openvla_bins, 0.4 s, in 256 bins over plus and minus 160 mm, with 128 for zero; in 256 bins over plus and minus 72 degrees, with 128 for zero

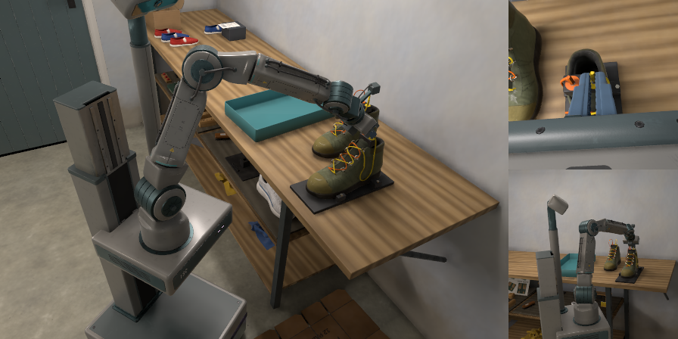R 352 -111 1141, 60 34 72, 48 57 -67, 5. Base. Camera 820, 4 -78 -62

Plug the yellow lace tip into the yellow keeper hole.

128 126 126 128 128 128 47 128 128 128
